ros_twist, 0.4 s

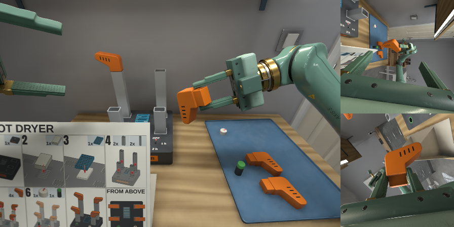R 488 -143 324, 16 93 -34, -35 -27 -90, 43. L 477 126 415, 24 -92 -31, -24 -36 90, 110. Base. Head -10 34. Camera 186 -16 493, 81 -15 -56, -18 -98 0

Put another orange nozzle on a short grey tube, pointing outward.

right_twist: {linear: {x: -0.078, y: 0.131, z: 0.141}, angular: {x: 0.76, y: -0.63, z: 0.11}}
right_gripper: {position: 0.033}
left_twist: {linear: {x: 0.014, y: -0.167, z: -0.042}, angular: {x: -0.46, y: 0.72, z: -0.53}}
left_gripper: {position: 0.110}
cmd_vel: {linear: {x: 0.000, y: 0.000}, angular: {z: 0.000}}
head: {pan: 0.00, tilt: 0.00}
